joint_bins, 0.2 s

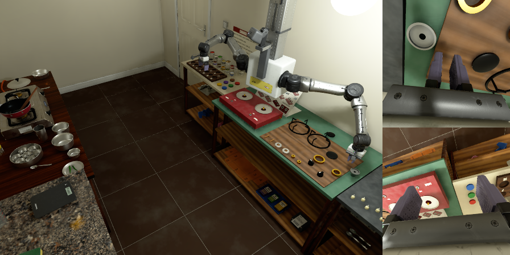R joints 69 124 -63 132 105 -89 28, 199 -529 1138, 0 0 -100, -29 -96 0, 94. L joints 79 119 -117 83 101 -55 -41, 66 775 890, -1 0 -100, 0 -100 0, 16. Torso joints 372. Base. Camera 1664 992 2165, -51 -59 -63, -75 66 -1

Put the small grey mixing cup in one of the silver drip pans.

128 128 128 128 128 128 128 255 128 128 128 128 128 128 128 44 128 132 149 128
